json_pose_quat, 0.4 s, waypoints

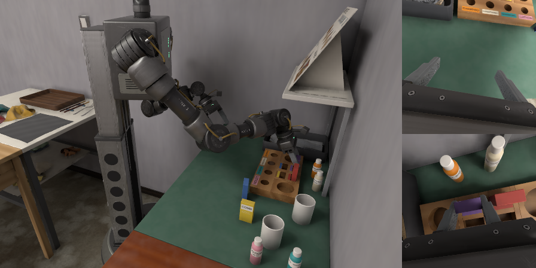R 685 -149 71, 46 -18 -87, -38 -93 0, 43. L 374 87 123, 55 -35 -75, -53 -85 0, 110. Base. Camera 287 -1082 668, -1 89 -45, 100 1 1
{"right": {"position": [0.685, -0.149, 0.071], "rotation": [0.048, 0.948, -0.186, 0.253], "gripper": 0.043}, "left": {"position": [0.374, 0.087, 0.123], "rotation": [0.098, 0.900, -0.259, 0.336], "gripper": 0.110}, "base": [0.000, 0.000, 0.000]}

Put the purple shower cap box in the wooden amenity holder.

{"right": {"position": [0.685, -0.149, 0.069], "rotation": [0.048, 0.947, -0.190, 0.254], "gripper": 0.038}, "left": {"position": [0.375, 0.086, 0.122], "rotation": [0.097, 0.901, -0.257, 0.336]}, "base": [0.000, 0.000, 0.001]}
